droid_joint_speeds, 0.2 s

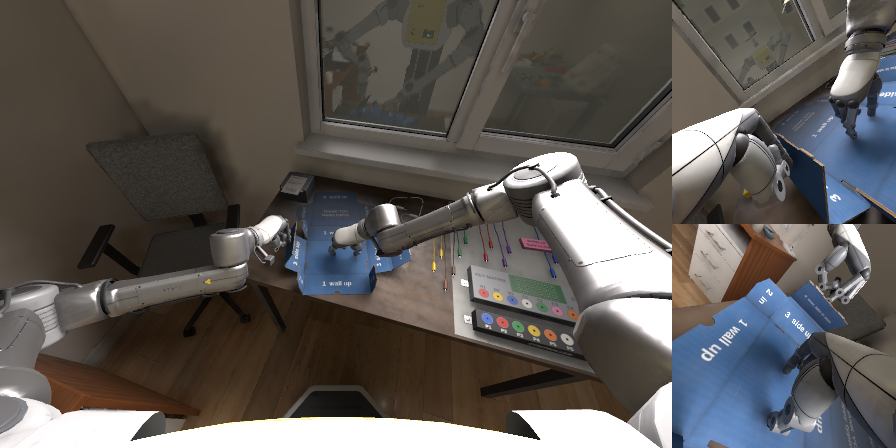R joints 74 38 -114 95 50 -8 14, 594 -28 18, 15 0 -99, 6 100 1, 41, tips 12 9 134, 16 87 135, 6 47 76, -11 44 68. L joints 32 56 -68 117 -2 -43 75, 587 159 106, 25 -17 -95, -89 36 -30, 0, tips 23 -48 87, 18 -52 135, 7 -47 81, -11 -44 71. Torso joints 770. Base. Head 0 49. Camera 130 2 706, 66 0 -75, 0 -100 0

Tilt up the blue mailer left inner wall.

[0.00, 0.00, 0.01, 0.01, -0.01, -0.02, 0.00, 0.75, 0.000, 0.005, 0.000, 0.000, 0.000, 0.000, 0.000, 0.000, -0.007, 0.000, 0.000, -0.011, 0.05, 0.02, -0.01, 0.17, -0.06, -0.32, -0.07, 1.00, 0.000, 0.000, 0.000, 0.000, 0.000, 0.000, 0.000, 0.000, 0.000, 0.000, 0.000, 0.000, 0.000, 0.000, 0.000, 0.00, 0.00, 0.00]
